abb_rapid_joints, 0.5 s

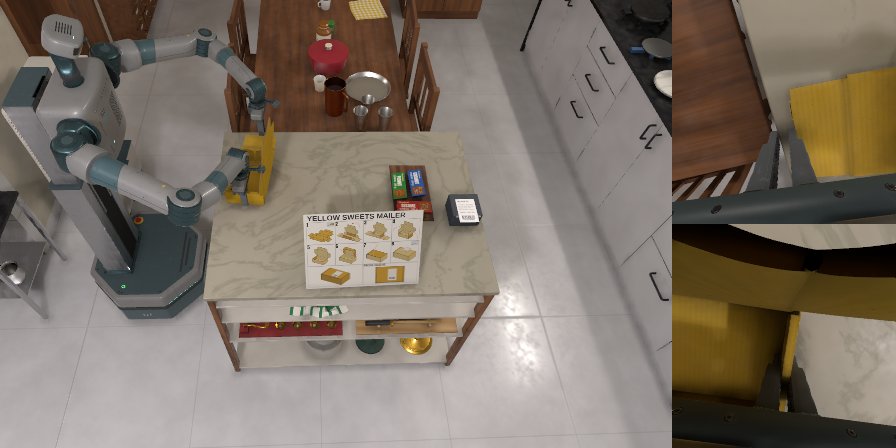R joints 84 31 -104 101 -98 74 -101, 586 -137 17, 0 0 -100, -12 -99 0, 9. L joints 73 42 -86 93 75 -85 45, 634 271 13, 1 5 -100, -13 -99 -5, 15. Torso joints 745. Base. Camera 858 -1394 1637, 5 57 -82, 100 -4 3
T_ROB_R: MoveAbsJ [84.5,31.2,-104.5,101.3,-98.5,73.8,-101.4], vmax, fine, tool0;
T_ROB_R: g_MoveTo 8.9;
T_ROB_L: MoveAbsJ [72.9,41.7,-86.2,93.1,74.6,-85.0,44.7], vmax, fine, tool0;
T_ROB_L: g_MoveTo 14.6;
Set_torso [745.2];
Set_base [0.0,0.0,0.0];

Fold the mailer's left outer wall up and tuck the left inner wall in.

T_ROB_R: MoveAbsJ [84.4,31.1,-104.5,101.1,-98.4,73.8,-101.5], vmax, fine, tool0;
T_ROB_R: g_MoveTo 4.1;
T_ROB_L: MoveAbsJ [72.6,42.4,-84.5,93.0,77.2,-83.8,43.4], vmax, fine, tool0;
T_ROB_L: g_MoveTo 16.0;
